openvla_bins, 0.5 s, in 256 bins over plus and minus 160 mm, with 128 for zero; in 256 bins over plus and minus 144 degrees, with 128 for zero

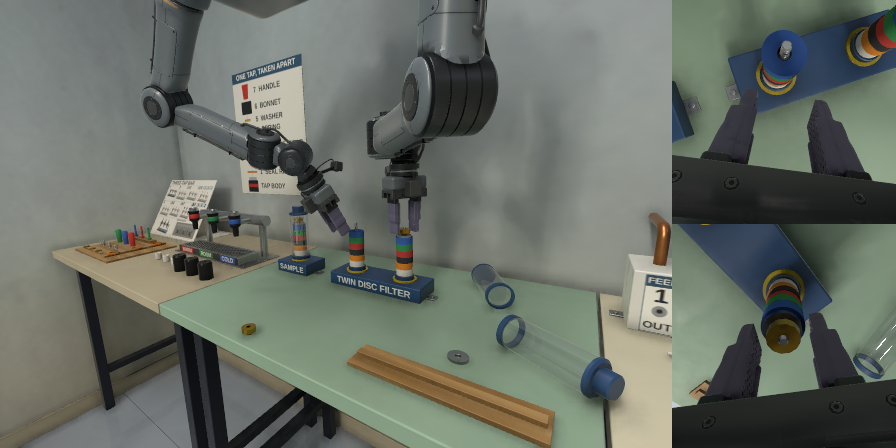R 165 8 780, 5 98 19, 92 -12 38, 43. L 8 10 836, 49 79 36, 42 15 -89, 45. Base. Camera 1130, -4 -98 -19

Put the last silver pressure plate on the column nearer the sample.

128 128 128 126 76 118 118 70 175 66 120 114 133 108 128 128 128
